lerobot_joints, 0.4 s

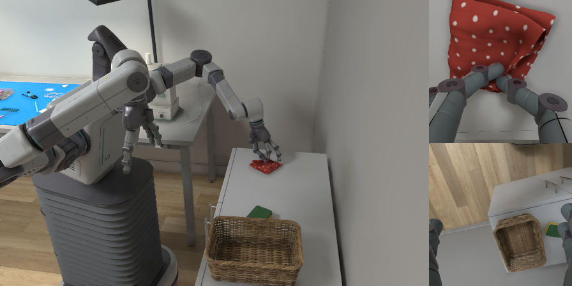R joints 160 61 -111 101 -58 114 132, 433 -290 388, 0 0 -100, 0 100 0, 126, tips 0 -75 146, 12 74 147, -12 74 147. L joints 122 71 -122 119 78 -60 37, 613 351 18, 28 -8 -96, -93 24 -29, 18, tips 0 4 144, 12 -4 148, -12 -60 147. Torso joints 157. Camera 947 -1029 926, -33 80 -51, 93 37 -3
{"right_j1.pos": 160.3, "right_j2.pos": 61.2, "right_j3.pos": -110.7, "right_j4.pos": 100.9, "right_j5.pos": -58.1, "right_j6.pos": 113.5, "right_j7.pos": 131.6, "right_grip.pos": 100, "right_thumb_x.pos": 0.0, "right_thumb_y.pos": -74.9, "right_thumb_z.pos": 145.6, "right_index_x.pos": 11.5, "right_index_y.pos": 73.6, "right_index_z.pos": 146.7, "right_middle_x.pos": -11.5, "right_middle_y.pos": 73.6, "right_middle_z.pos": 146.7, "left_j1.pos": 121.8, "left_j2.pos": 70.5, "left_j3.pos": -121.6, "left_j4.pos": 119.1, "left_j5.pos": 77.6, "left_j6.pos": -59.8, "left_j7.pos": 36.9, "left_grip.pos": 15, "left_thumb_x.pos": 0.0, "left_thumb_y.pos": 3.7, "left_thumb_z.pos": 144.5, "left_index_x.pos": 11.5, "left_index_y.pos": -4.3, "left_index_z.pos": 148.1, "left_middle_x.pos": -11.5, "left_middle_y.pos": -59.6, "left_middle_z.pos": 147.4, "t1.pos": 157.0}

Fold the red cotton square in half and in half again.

{"right_j1.pos": 160.3, "right_j2.pos": 61.1, "right_j3.pos": -110.7, "right_j4.pos": 100.9, "right_j5.pos": -58.0, "right_j6.pos": 113.6, "right_j7.pos": 131.6, "right_grip.pos": 100, "right_thumb_x.pos": 0.0, "right_thumb_y.pos": -74.9, "right_thumb_z.pos": 145.6, "right_index_x.pos": 11.5, "right_index_y.pos": 73.6, "right_index_z.pos": 146.8, "right_middle_x.pos": -11.5, "right_middle_y.pos": 73.6, "right_middle_z.pos": 146.8, "left_j1.pos": 121.7, "left_j2.pos": 61.9, "left_j3.pos": -119.5, "left_j4.pos": 109.9, "left_j5.pos": 90.5, "left_j6.pos": -69.7, "left_j7.pos": 31.9, "left_grip.pos": 2, "left_thumb_x.pos": 0.0, "left_thumb_y.pos": -3.1, "left_thumb_z.pos": 141.3, "left_index_x.pos": 11.5, "left_index_y.pos": 6.6, "left_index_z.pos": 143.4, "left_middle_x.pos": -11.5, "left_middle_y.pos": -56.4, "left_middle_z.pos": 147.4, "t1.pos": 156.7}
